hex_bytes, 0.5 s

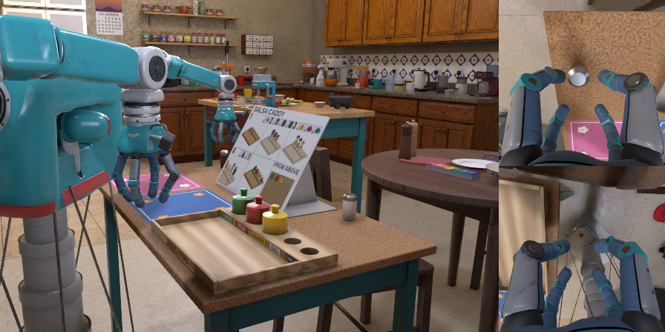R -175 223 770, 1 100 1, -99 1 14, 43, tips 0 -28 123, 28 0 123, 0 28 123, -29 0 123. L -92 290 1780, -1 100 -1, 96 1 -28, 56, tips 0 35 123, 35 0 123, 0 -34 124, -34 0 124. Base. Camera 1183, 0 21 98, 100 -1 0

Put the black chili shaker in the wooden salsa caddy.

800800800800800800A8380080080080080080080080080080080080084F80F8248008008008F2800800800800800800800800800800800800800800800
